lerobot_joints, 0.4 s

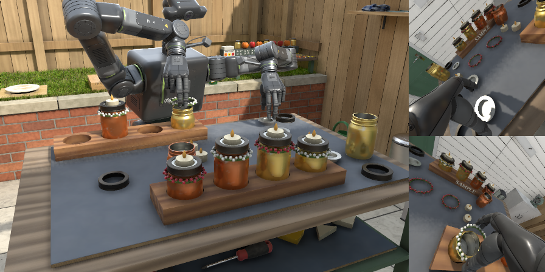R joints 157 32 -101 134 106 -97 124, 352 -128 996, 1 -1 -100, 85 -53 2, 90, tips 15 -7 125, 24 99 126, 6 96 125, -10 40 61, -21 40 55. L joints 111 68 -78 134 83 -72 39, 424 190 917, 1 -1 -100, -87 50 -1, 95, tips 15 9 124, 23 -101 125, 6 -101 125, -10 -40 67, -21 -39 60. Torso joints 151. Base. Camera 1267 -720 1290, -75 56 -36, 60 80 0
{"right_j1.pos": 156.9, "right_j2.pos": 32.3, "right_j3.pos": -100.9, "right_j4.pos": 133.8, "right_j5.pos": 106.2, "right_j6.pos": -97.1, "right_j7.pos": 124.4, "right_grip.pos": 93, "right_thumb_x.pos": 14.9, "right_thumb_y.pos": -7.2, "right_thumb_z.pos": 124.5, "right_index_x.pos": 23.6, "right_index_y.pos": 98.5, "right_index_z.pos": 125.6, "right_middle_x.pos": 6.3, "right_middle_y.pos": 96.0, "right_middle_z.pos": 125.1, "right_ring_x.pos": -9.6, "right_ring_y.pos": 40.4, "right_ring_z.pos": 61.1, "right_little_x.pos": -21.1, "right_little_y.pos": 39.5, "right_little_z.pos": 55.0, "left_j1.pos": 111.3, "left_j2.pos": 68.4, "left_j3.pos": -78.4, "left_j4.pos": 133.8, "left_j5.pos": 83.4, "left_j6.pos": -71.7, "left_j7.pos": 38.7, "left_grip.pos": 99, "left_thumb_x.pos": 14.5, "left_thumb_y.pos": 8.6, "left_thumb_z.pos": 123.7, "left_index_x.pos": 23.3, "left_index_y.pos": -100.8, "left_index_z.pos": 125.4, "left_middle_x.pos": 6.2, "left_middle_y.pos": -101.4, "left_middle_z.pos": 125.4, "left_ring_x.pos": -10.1, "left_ring_y.pos": -39.8, "left_ring_z.pos": 67.3, "left_little_x.pos": -21.1, "left_little_y.pos": -39.0, "left_little_z.pos": 60.5, "t1.pos": 151.3, "forward.pos": 0.0, "left.pos": 0.0, "turn_left.pos": 0.0}

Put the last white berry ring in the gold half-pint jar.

{"right_j1.pos": 154.4, "right_j2.pos": 32.1, "right_j3.pos": -103.0, "right_j4.pos": 137.1, "right_j5.pos": 102.8, "right_j6.pos": -95.1, "right_j7.pos": 128.1, "right_grip.pos": 77, "right_thumb_x.pos": 14.9, "right_thumb_y.pos": -3.8, "right_thumb_z.pos": 125.6, "right_index_x.pos": 23.6, "right_index_y.pos": 97.3, "right_index_z.pos": 125.9, "right_middle_x.pos": 6.3, "right_middle_y.pos": 93.1, "right_middle_z.pos": 125.2, "right_ring_x.pos": -9.7, "right_ring_y.pos": 40.5, "right_ring_z.pos": 61.2, "right_little_x.pos": -20.6, "right_little_y.pos": 39.3, "right_little_z.pos": 55.4, "left_j1.pos": 109.4, "left_j2.pos": 69.7, "left_j3.pos": -82.4, "left_j4.pos": 135.5, "left_j5.pos": 78.7, "left_j6.pos": -68.1, "left_j7.pos": 39.7, "left_grip.pos": 86, "left_thumb_x.pos": 14.7, "left_thumb_y.pos": 4.5, "left_thumb_z.pos": 124.2, "left_index_x.pos": 23.3, "left_index_y.pos": -93.5, "left_index_z.pos": 125.5, "left_middle_x.pos": 6.2, "left_middle_y.pos": -94.4, "left_middle_z.pos": 125.3, "left_ring_x.pos": -10.1, "left_ring_y.pos": -39.8, "left_ring_z.pos": 66.4, "left_little_x.pos": -20.7, "left_little_y.pos": -38.8, "left_little_z.pos": 60.0, "t1.pos": 152.1, "forward.pos": 0.0, "left.pos": 0.1, "turn_left.pos": 0.0}
